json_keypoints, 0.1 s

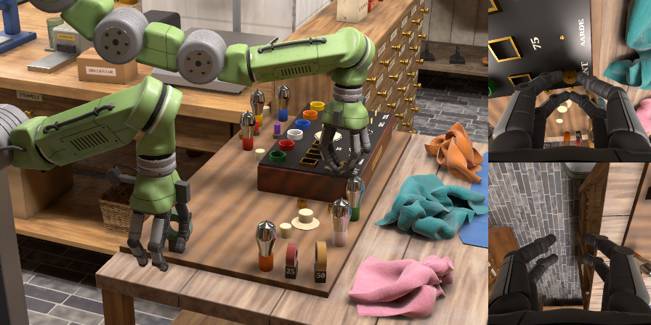R 503 -180 152, 0 0 -100, 0 100 0, 40, tips 18 -28 146, 18 28 146, -18 28 146, -18 -28 146. L 657 344 103, -1 -7 -100, 99 -16 0, 16, tips 18 16 146, 18 -16 146, -18 -6 145, -18 6 145. Base. Camera 1036 -1121 821, -34 84 -43, 93 38 0
{"right": {"points": [502.8, -179.6, 272.1, 502.6, -209.6, 152.2, 502.6, -149.9, 152.1], "thumb": [18.4, -27.8, 146.2], "index": [18.4, 27.9, 146.5], "middle": [-18.4, 28.2, 146.3], "ring": [-18.4, -28.2, 146.4]}, "left": {"points": [658.5, 352.9, 223.0, 675.1, 341.3, 103.3, 639.2, 347.2, 103.3], "thumb": [18.1, 16.3, 145.9], "index": [18.4, -16.1, 146.2], "middle": [-18.4, -5.7, 145.5], "ring": [-18.4, 5.7, 145.5]}, "base": [0.0, 0.0, 0.000]}

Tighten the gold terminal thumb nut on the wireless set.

{"right": {"points": [502.9, -179.9, 272.0, 502.8, -209.9, 152.0, 502.8, -149.8, 152.0], "thumb": [18.4, -28.1, 146.3], "index": [18.4, 28.2, 146.5], "middle": [-18.4, 28.5, 146.5], "ring": [-18.4, -28.5, 146.5]}, "left": {"points": [659.1, 352.9, 223.5, 676.6, 341.4, 103.8, 639.2, 347.4, 103.7], "thumb": [18.1, 16.9, 145.7], "index": [18.4, -16.8, 145.9], "middle": [-18.4, -6.3, 145.1], "ring": [-18.4, 6.4, 145.1]}}
